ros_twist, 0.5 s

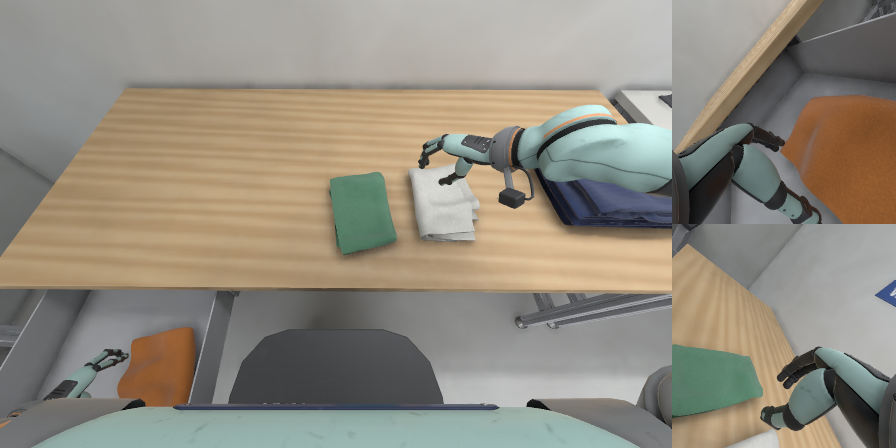R 453 -190 991, 18 18 -97, 68 69 25, 35, tips 13 15 104, 18 63 105, 4 63 105. L 100 491 715, 0 0 -100, -100 6 0, 81, tips 13 9 104, 18 -87 105, 4 -89 105. Base. Head 0 53. Camera 128 0 1351, 50 0 -87, 0 -100 0

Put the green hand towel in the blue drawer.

right_twist: {linear: {x: 0.000, y: 0.000, z: 0.000}, angular: {x: 0.00, y: 0.00, z: 0.00}}
right_gripper: {position: 0.035}
right_thumb: {thumb_x: 0.000, thumb_y: 0.000, thumb_z: 0.000}
right_index: {index_x: 0.000, index_y: 0.000, index_z: 0.000}
right_middle: {middle_x: 0.000, middle_y: 0.000, middle_z: 0.000}
left_twist: {linear: {x: 0.100, y: 0.023, z: 0.147}, angular: {x: 0.01, y: 0.14, z: -0.05}}
left_gripper: {position: 0.042}
left_thumb: {thumb_x: 0.000, thumb_y: -0.031, thumb_z: 0.001}
left_index: {index_x: 0.000, index_y: 0.032, index_z: 0.002}
left_middle: {middle_x: -0.001, middle_y: 0.040, middle_z: 0.000}
cmd_vel: {linear: {x: 0.000, y: 0.000}, angular: {z: 0.000}}
head: {pan: 0.00, tilt: 0.00}
